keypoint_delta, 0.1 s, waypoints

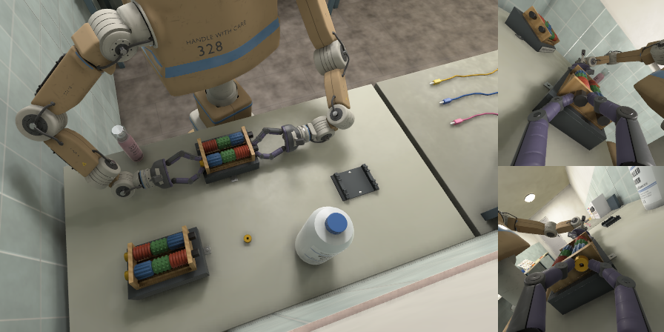R -161 808 409, 95 0 31, 25 61 -76, 18, tips 0 -17 146, 0 18 146. L 24 808 470, -95 0 -31, -21 -73 65, 17, tips 0 16 146, 0 -17 147. Base. Camera 882, 0 90 45, 100 0 0

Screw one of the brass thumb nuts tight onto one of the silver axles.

R499501500505505486496494512t500499500i500499500 L500500499503510493497490511t500486494i500523490 B500500500
